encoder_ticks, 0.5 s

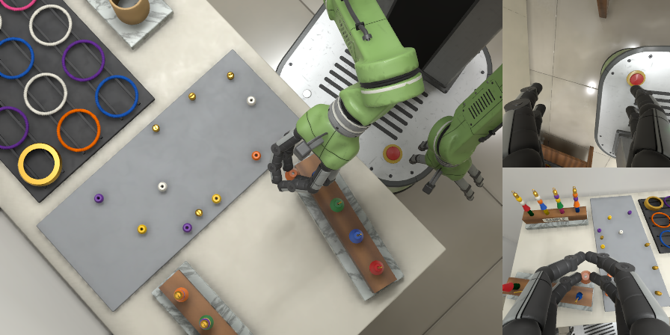R joints -49 -36 74 91 94 133 -93, 428 -16 949, 62 -16 -77, -25 -97 0, 0, tips 18 -7 146, 18 6 146, -18 12 147, -18 -15 147. L joints -9 -24 2 60 150 50 -81, 140 239 393, -2 20 -98, 0 -98 -20, 126, tips 18 74 147, 18 -74 147, -18 -74 147, -18 74 147. Torso joints 638. Base. Camera 589 38 2146, -11 -9 -99, -59 81 0
1489,1641,2887,3086,3122,3561,993,0,18,-7,146,18,6,146,-18,12,147,-18,-15,147,1946,1779,2069,2734,3753,2612,1129,126,18,74,147,18,-74,147,-18,-74,147,-18,74,147,638,0,0,2048

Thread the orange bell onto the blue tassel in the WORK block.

1349,1599,2914,3073,3022,3640,1035,0,18,-5,145,18,2,145,-18,6,144,-18,-8,145,1946,1779,2069,2734,3753,2613,1129,126,18,74,147,18,-74,147,-18,-74,147,-18,74,147,638,0,0,2048
